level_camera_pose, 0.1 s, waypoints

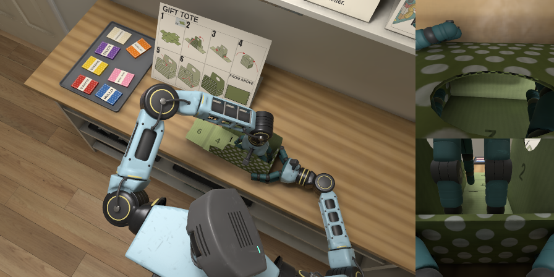R 207 1097 425, -87 17 47, 47 0 88, 112, tips 18 -74 126, 19 73 126, -19 68 128, -19 -68 128. L 166 1072 437, 0 100 0, -88 0 47, 112, tips 19 66 131, 19 -63 132, -19 -63 132, -19 66 131. Base. Camera 1929, 1 91 42, 100 -1 0
R552774356413517547547500588112t500500500i500500500m500500500r500500500 L542768359500600500412500547112t500500500i500500500m500500500r500500500 B500500500

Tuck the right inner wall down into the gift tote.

R551774357413518547547500588111t500503502i500497502m500495502r500505502 L542771359500600500412500547112i500488494m500486494 B500499500
